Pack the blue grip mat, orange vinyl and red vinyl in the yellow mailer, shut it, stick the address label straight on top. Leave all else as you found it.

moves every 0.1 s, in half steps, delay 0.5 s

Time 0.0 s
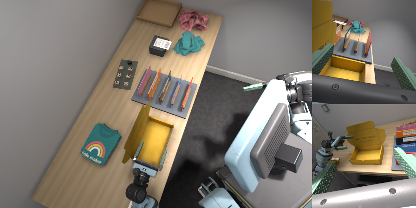C566 R586678337404529495499517599110e664722382 L485724298535507594594497465110e501766194

hold
B501499504
B505495514
B510490528
B515486541
B519482553
B522479562
B524477569
B526476573
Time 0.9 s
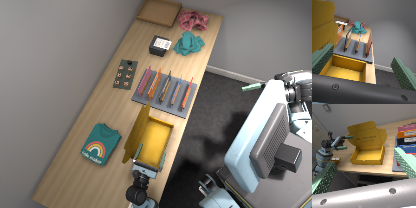C566 R584678337405529492497516599110e662722383 L484724296532506594595497468110e502766193

B527476574
B527476574
B525478569
B522480562
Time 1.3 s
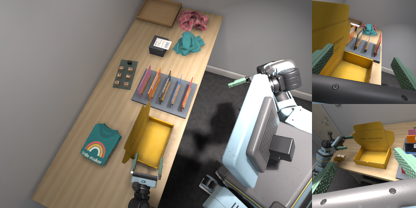C566 R571678342407529476481517597110e642722399 L479724285516506598599497484110e512766187

B518483552
B514486541
B510490529
B505495515
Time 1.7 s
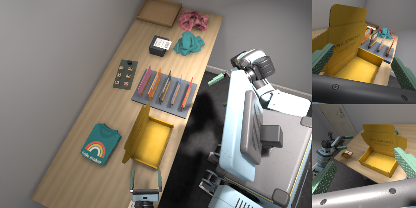C566 R552679345415529456460517590110e610722416 L476724269494507600600497506110e530766181

hold
hold
hold
hold
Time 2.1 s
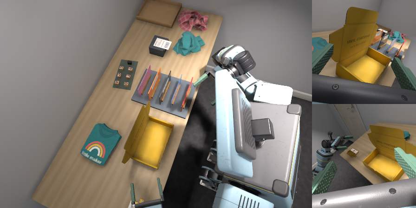C566 R540679345422529444447517583110e584722424 L475724259479507598598497521110e543766179

hold
hold
hold
hold
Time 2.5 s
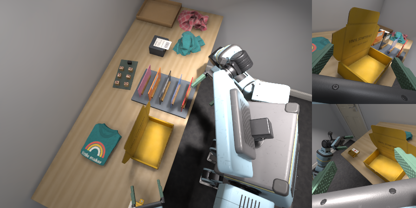C566 R539678344423529443446517582110e579722425 L475724257478506597597497522110e545766178

L494498501499498504500
L484496500498494509500
L474496500499492514500
L467492500497488520500
L458488498496484528500e489494501
L451484497494482533500e486492502
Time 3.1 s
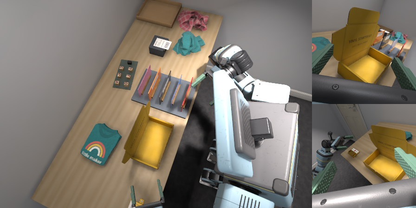C566 R538678344423529443446517582110e579722425 L475724257478507597597497522110e545766178

L444480496493478538500e481494505
L437474493491474544500e478494505
L432468489487470551500e477492507
L432460487482468558500e474490507
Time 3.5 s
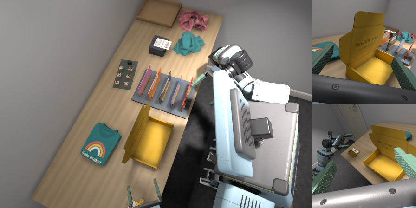C566 R538678344423529443446517582110e579722425 L470723257471506596596508528110e543766179

L431452484482466562500e474488507
L434442481478462567500e471486508
L438432479473460573500e470484509
L445424476469458578500e468482508
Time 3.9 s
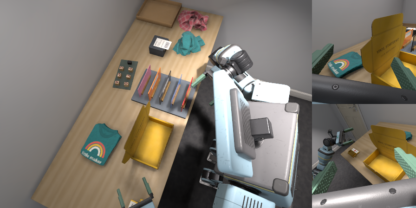C566 R538679344423529443446517582110e579722425 L458719256455501590584535542110e539764180

L456416478468454582500e468480508
L469410478463452585500e470480509
L485402483460448589500e468478511
L500398487458446592500e468476511
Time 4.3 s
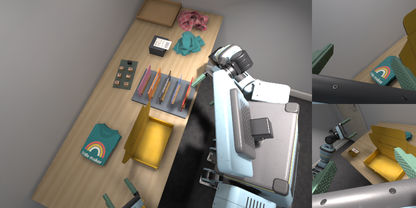C566 R538678344423529443446517582110e579722425 L443709253436488576546573550110e533761182

L518398496455444595500
L535402505456442598500
L550412517456442600500
L564422528456442603500
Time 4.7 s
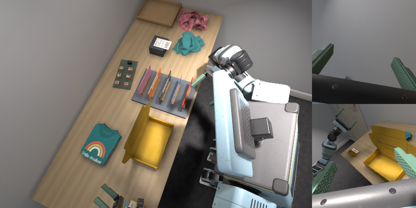C566 R538678344423529443446517582110e579722425 L433691248429463559479592532110e526757183

L574436538458442604500
L581456549457444606500
L583478556458448607500e478460498
L582498557463452608500e481460498
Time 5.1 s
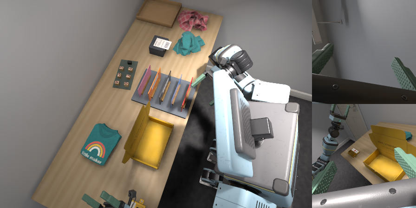C566 R538678344423529443446517582110e580722425 L436669247443434549419557482110e519751185

L577520561463456608500e482460501
L568540559464462607500e484462500
L556558555465470605500e484462500
L542572546465476602500e487462500
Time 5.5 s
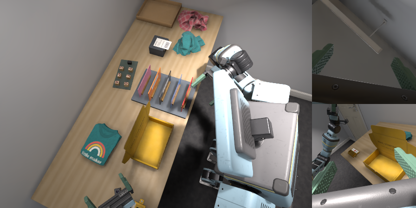C566 R538679344423529443446517582110e580722425 L452655255479420557424476439110e514744187

L528582535464482599500e490466500
L517588524464488594500e491464498
L504592511464494587500e492464497
L494590498465498579500e494468498
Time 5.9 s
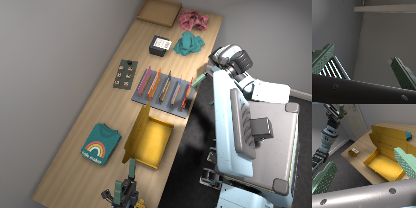C566 R538678344423529443446517582110e579722425 L468658268516439577491421439110e510736187

L486586486463502573500e496472499
L480578477463506565500e496472499
L478572470465508557500e497474498
L476564463466510549500e500480497
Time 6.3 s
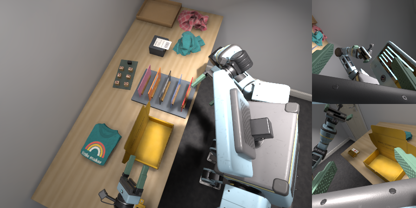C566 R538679344423529443446517582110e579722425 L475675277534482592559427464110e507728187

L477554459468510541500e498478499
L477544459470510535500e498478499
L478538460474510530500
L483530464477508523500
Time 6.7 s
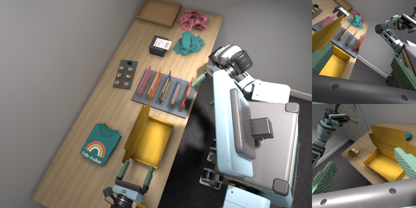C566 R538679344423529443446517582110e579722425 L473693274532526591590462479110e506722186

L485524468481506518500
L488518473484506513500
L492512481488504508500
L496506489492502507500
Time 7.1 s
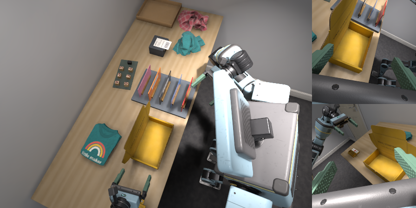C566 R538678344423529443446517582110e579722425 L468705266525556579597488478110e506718186

L499502494
hold
hold
R498512509504496498460 L498516509500500500460
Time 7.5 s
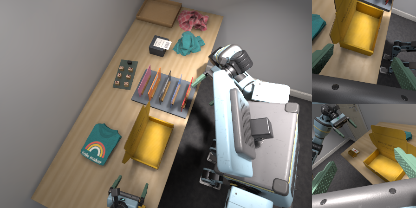C566 R538678344423529443446517582110e579722425 L464711259520570568596498473110e506716186

R499528520507492498460 L495536519500502500460
R497550536512486494460 L492558532501502498460
R496570550517480491460 L492572539501500498460
R496582560520476491460 L494566533500500500460
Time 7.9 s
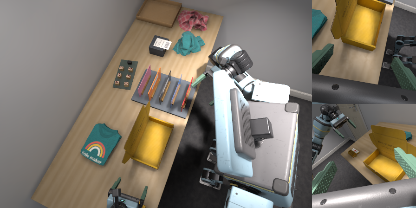C566 R538678344423529443446517582110e579722425 L464712257519573566596500473110e506715185

R495588565523474490473e554568497 L497546523500500500463e500510500
R495592567524472489500e546558493 L498522512
R495592567524472489500e542544495
R497592569526472490500e538532497
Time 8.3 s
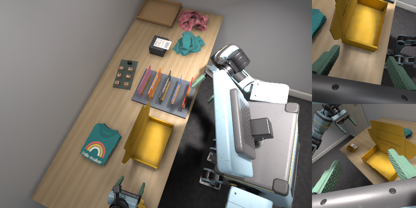C566 R538684348427533440441514580081e584729426 L463719261519573566596500472081e506718186

R497592569526472490500
R497592569526472490500e538506507
R497590569524472489500e543486516
R496582566523476490500e542472521
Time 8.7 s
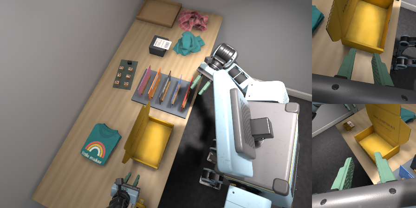C566 R537703362442548434427507569040e596743426 L462729266519573566596500472030e506722186

R496574560521478493500e533468519
R498556544515484494500e524474514
R499536530511490496500e511482509
R499518514507494498500
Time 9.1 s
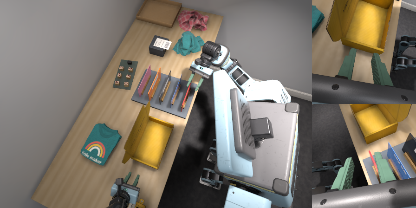C566 R536723377460564434415501552040e604748426 L462729266519573566596500472030e506722186

hold
hold
hold
hold
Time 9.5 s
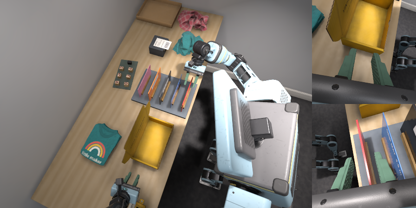C566 R535739389475575438408500538040e611743430 L462729266519573566596500472030e506722186

R499506494
R497514488
R495524478
R491530470
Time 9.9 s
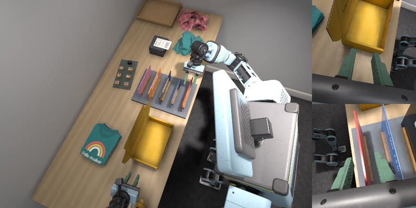C566 R535741391477577440407500536040e612742430 L462729266519573566596500472030e506722186

R490534467499502502500
R493534467
R494528475
R495518483
R497510490
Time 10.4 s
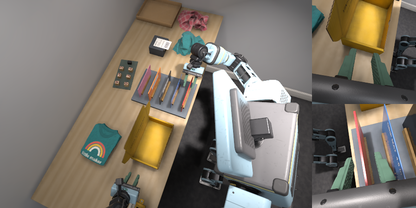C566 R535744389477577440407500536040e612743429 L462729266519573566596500472030e506722186

hold
R500500500
hold
R500500500500500500460
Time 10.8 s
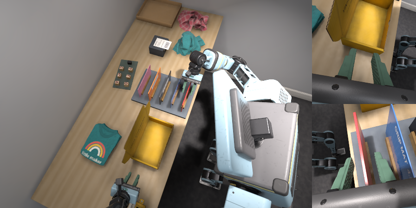C566 R533751382476576440407500536040e612747428 L462729266519573566596500472030e506722186

R500500500
hold
hold
hold
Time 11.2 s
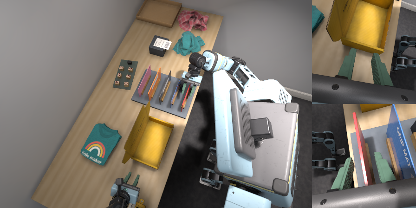C566 R532752381476576440407500537040e611748427 L462729266519573566596500472030e506722186

hold
R500498500
R500486500
R498470499
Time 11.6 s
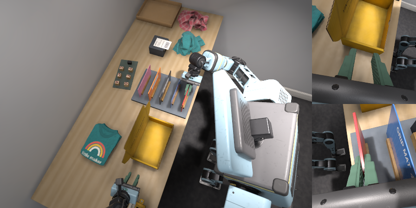C566 R532752381476576440407500537004e611748427 L462729266519573566596500472030e506722186

R496452486502500501500
R494438469503500505500
R488436442506500512500
R480442415508500516500
R477456397508500519500
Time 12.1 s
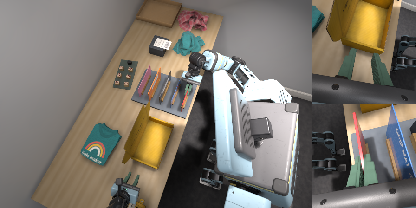C566 R532750381476576440407500537004e611748427 L462729266519573566596500472030e506722186

R475468390507500521500
R472482384507498523500
R471494382507498523500
R470498384507500523500
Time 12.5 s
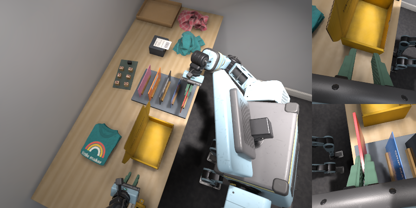C566 R530738372472577443407493536004e603744428 L462729266519573566596500472030e506722186

R462500391507500523500
R442504406508500522500
R420508421507500521500
R400510436507500521500
